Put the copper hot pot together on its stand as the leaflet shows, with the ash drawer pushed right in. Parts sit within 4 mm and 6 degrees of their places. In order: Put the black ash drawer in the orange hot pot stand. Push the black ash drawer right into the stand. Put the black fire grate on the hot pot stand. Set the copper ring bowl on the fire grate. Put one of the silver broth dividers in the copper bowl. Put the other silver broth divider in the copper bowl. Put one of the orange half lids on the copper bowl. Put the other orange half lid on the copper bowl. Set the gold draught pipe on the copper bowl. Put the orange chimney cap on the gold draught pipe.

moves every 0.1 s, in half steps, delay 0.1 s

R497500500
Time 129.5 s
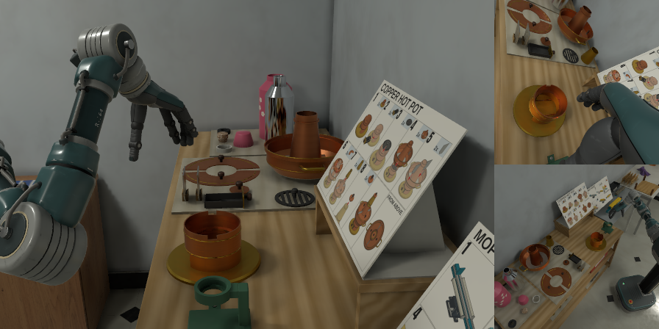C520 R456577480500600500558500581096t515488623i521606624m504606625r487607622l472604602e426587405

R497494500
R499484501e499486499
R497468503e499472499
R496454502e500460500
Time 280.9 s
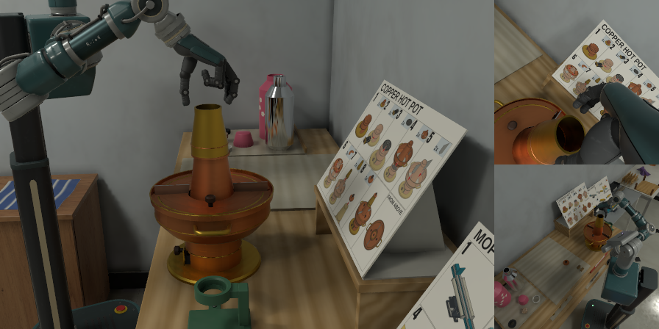C520 R478561515499600500597501524073t515503625i524590625m507591626r490541564l479540558e384553501

R498524585500498500500r500499501e500506500
R500542595500496500500l500499501e500508500
R503554598500492500500e503504500
R505560596500488500500e508500500
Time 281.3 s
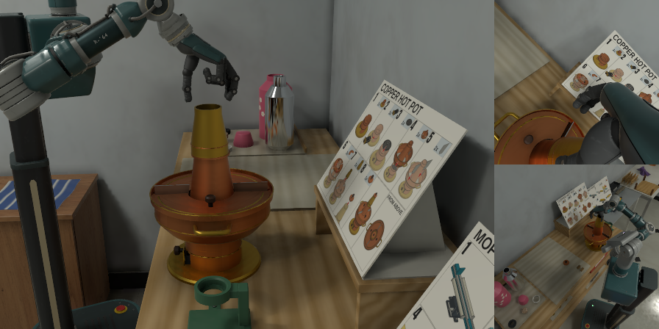C520 R477565531499600500597501525073t515503625i524590625m507591626r490540566l478539559e385553501

R507564593500486500500e517498499
R510570590500486500500e525494499
R514572586500486500500e530490497
R517574583500486500500e540488498
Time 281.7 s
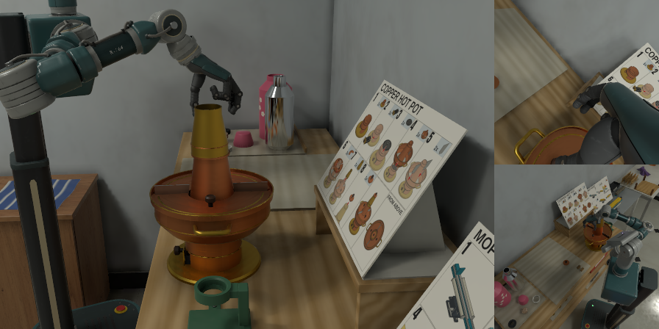C520 R479578550499600500594501534073t515503625i524590625m507591626r490540566l478539560e389552501

R519576580501486499500e550486502
R521578578501484499500e558488504
R522578577499484499500
R525578577499486499500
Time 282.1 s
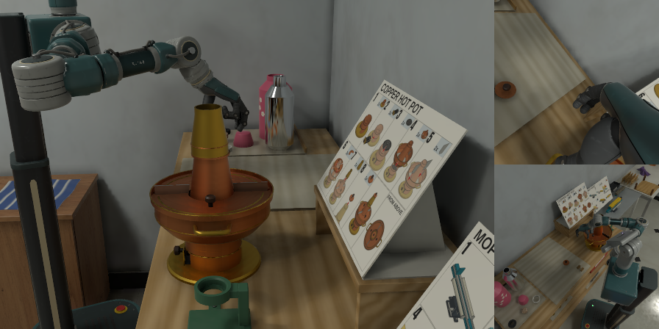C520 R482594566499600500590501544073t515503625i524590625m507590626r490540566l478539560e399549501

R526580575501486499500
R526578575501486499500
R526578575500490497500
R524576578
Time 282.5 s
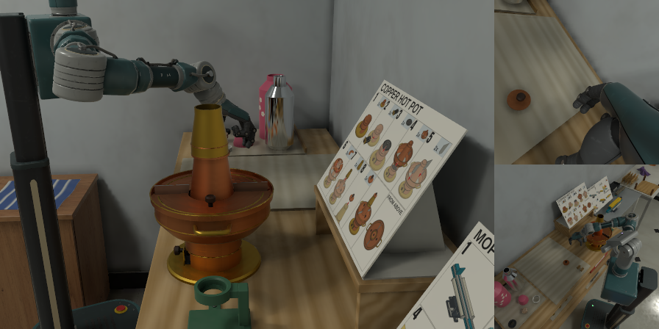C520 R488611582499600500585501553073t515503625i524590625m507590626r490540566l478539560e418546505

R522574577
R520568573
R514554559
R509538541e548504536
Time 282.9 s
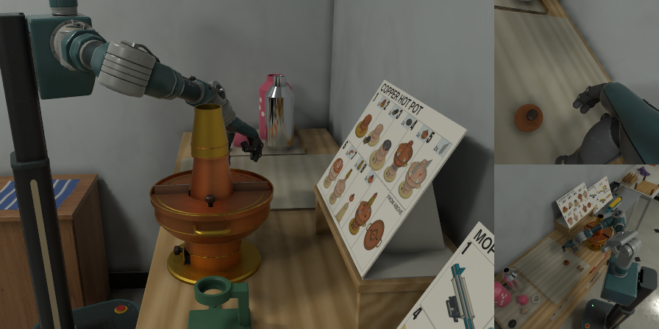C520 R492627597499600500583501555073t515503625i524590625m507590626r490540566l478539560e438546515

R504520522
hold
R497500503
hold
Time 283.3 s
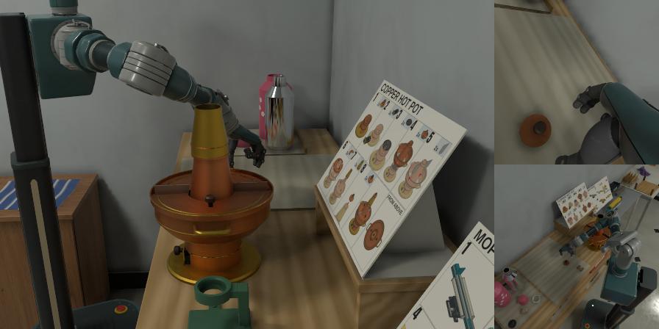C520 R494632603499600500584501555073t515503625i524590625m507590626r490540566l478539560e445547521

hold
hold
R497498500
hold
hold
R497498500
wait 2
R489514515t500502499i500495500m499496499
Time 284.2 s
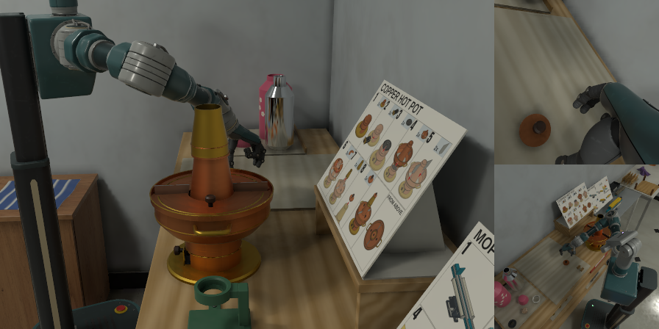C520 R494632603499600500584501555073t515503625i524590625m507590626r490540566l478539560e445547520

R481530526500498500500t500508499i500490500m499491499
R478546534t500511500i500487500m500488500
R480548533t500513500i500488500m500488500
R484546523500500497500t500511500i500495500m500490500
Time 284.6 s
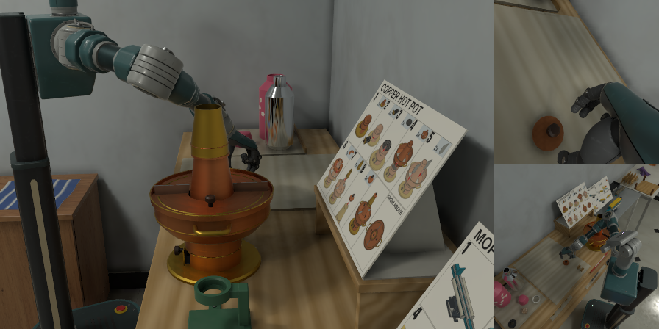C520 R491639608499600500583501556053t515512624i524579625m506580625r490540566l478539560e449549524

R489538515t500503500i500495500m500495500
R492534506t500502500m500498500
R496528504t500499500i501500500
R499518501t500505500i500499500m500497500l501501499
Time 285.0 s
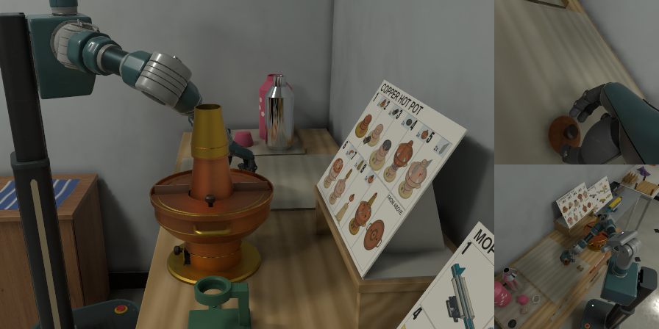C520 R489647610500600500583500556039t515518624i524573625m506573625r490540566l478539560e452554528

Rt500501500m500499500l501500500
Rt500504500i499497500m500498500
Rt500501500i500499500m500501500
Rt500502500i500498500m500498500
Rt500504500i500495500m500495500
hold
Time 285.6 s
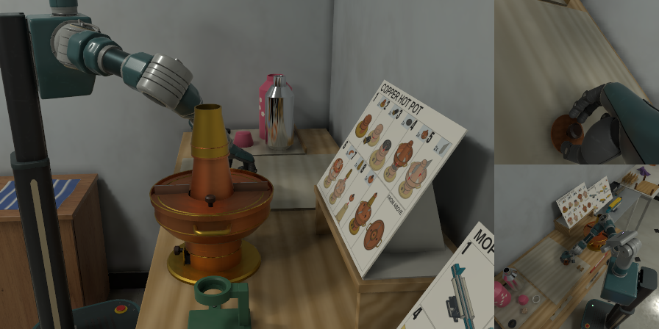C520 R489649611500600500583500556034t515522624i524571625m506571625r490540566l479539560e453555529

Rt499504500i500495500m500495500
Rt499504500i500495500m500495500
Rt500504500i500495500m500495500
Rt500504500i500495500m500495500
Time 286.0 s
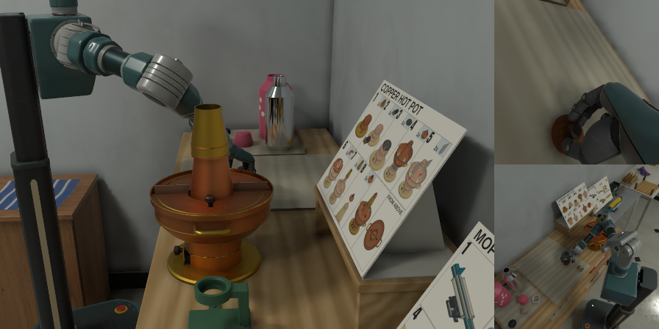C520 R489649611500600500583500556023t515527624i523564625m506564625r490540566l479539560e453555529

Rt500504500i500495500m500495500
Rt500499500i500495500m500501500
Rt500499500i500495500m500501499
Rt500505499i500499499m500497499
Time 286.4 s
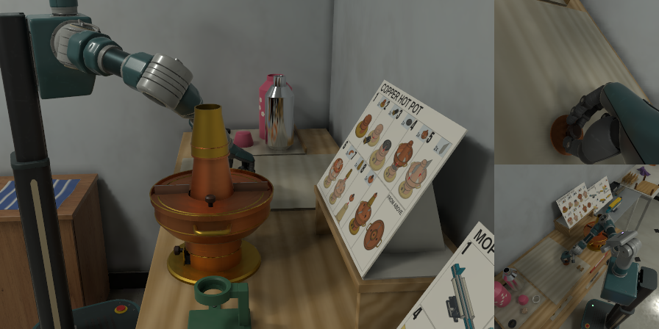C520 R489649611500600500583500556017t515529625i524559626m506562626r490540566l479539560e453555529

Rt501512497i499497498m500493498r500501498l500501498
R497496500t501513497r500500497l500500497
R497476497t501513497i499496499m500493498r500500497
R495450490t501513496i499495498m500493497r500500497l501500497
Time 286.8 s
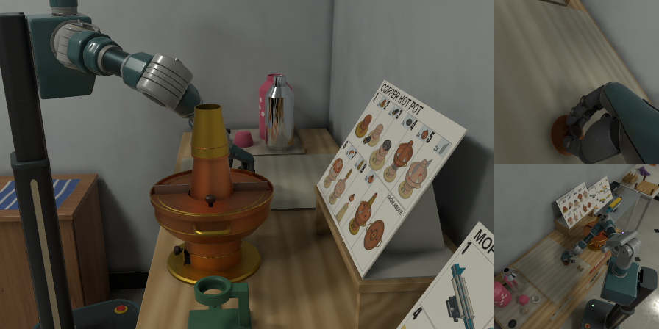C520 R489649610500600500583500556014t515530624i523558625m506561626r490540564l479539558e453555529

R493426472r500500497
R491414451t501513496i499494498m499491496r500500497l501501498
R490412437t501515496i499494498m499491496r500500497l500500498
R488414433t501517495i499493498m499490496l500500498
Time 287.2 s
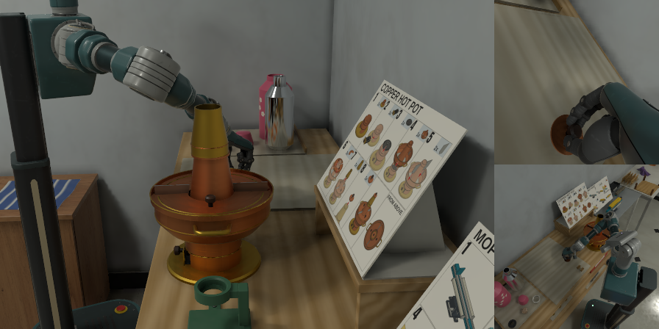C520 R488635605500600500583500556014t515531624i523558625m506561626r490540561l479540555e445549520

R487416431500500503500r500501497l500500498
R485416430l500501498
R485416430e399502457
R487416431e405512465
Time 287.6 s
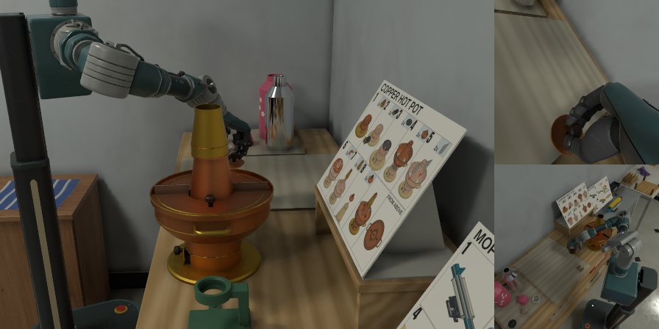C520 R487618590500600500583500555013t515531624i524557625m506561626r491541557l479540552e426545508

R488414433r499501499l500501499
R488414433
R485412433
R485412433m500489495r500502499
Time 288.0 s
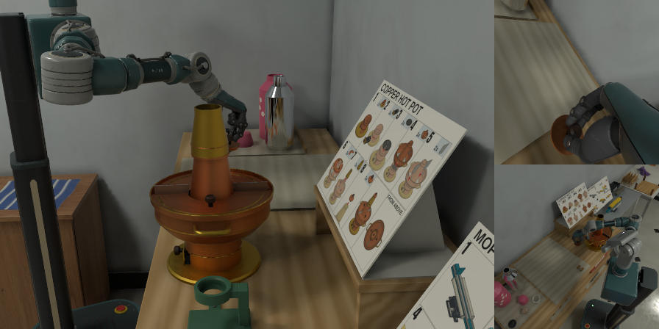C520 R485600576500600500583500555013t515531624i524557625m506561626r490542556l478541551e408547502

R487412434e452518494
R488412435e469518499
R488410435e479516500
R490412434
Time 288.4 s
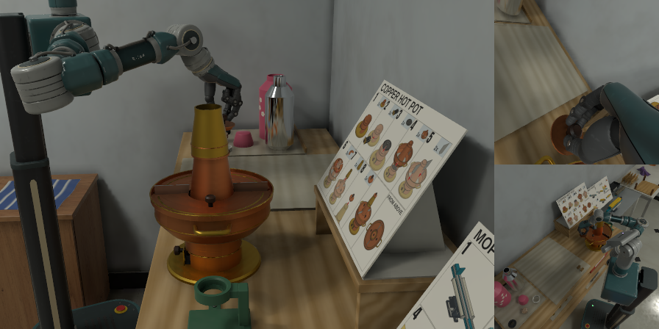C520 R482582562501600500583500555013t515531624i524557625m506561626r490543556l478541551e397551501

R490416431501500501500
R489420425
R489424420
R490432416
